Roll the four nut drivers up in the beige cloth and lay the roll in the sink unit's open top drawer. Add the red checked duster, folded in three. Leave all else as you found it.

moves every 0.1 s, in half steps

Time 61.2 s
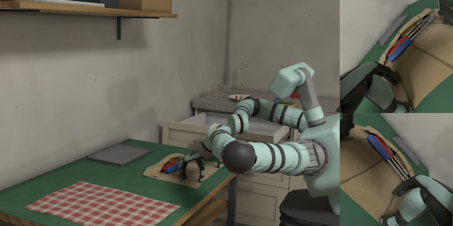C512 R545638658498600501411498545050t513505604i517563605m503572605e597587716 L525638617498600501589502455048t512495604i518435606m503435605e555590530

Ri500495500 Li500505500m500505500
Ri500495500 Li500506500m500505500
Ri500494500 Lt501498500i500506500m500505500
Lt501499500i500507500m500505500
Rt500507501i500495499m500498500 Lm500505500
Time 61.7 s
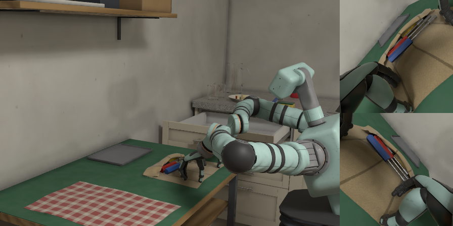C512 R545638658498600501411498545048t513505604i517560606m503571605e597587716 L525638617498600501589502455043t512496604i518438606m503442605e555590530

Rt501515499i500491497m500495499 Li500502499m500505500
Rt501522498i500486496m500493499 Lm500505500
Rt501522497i500489497m500494499 Lm500505500
Rt501521497i500492498m500494499 Lm500505500
Rt501516496i500493498m500494499 Lm500505500
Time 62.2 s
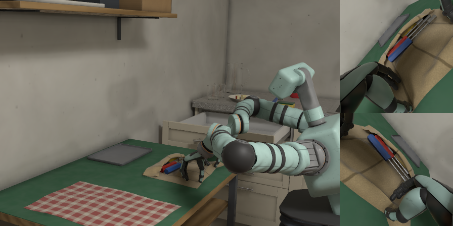C512 R546638658499600500411499545020t513522603i517546602m503564604e597587716 L525638617498600501589502455038t512495604i518440605m503448605e555590530

Rt501512497i500494499m500494499 Lt501497500m500501500
Rt501508498i500494500m500494500 Lt501489500i500504500m500502499
Rt500506499i499495500m500494500 Lt501481499i499509498m500504498
Rt500507498i499494498m500493499 Lt502476497i499512497m501506497
Rt501509497i499492497m500493499 Lt502477497i499510497m501506498
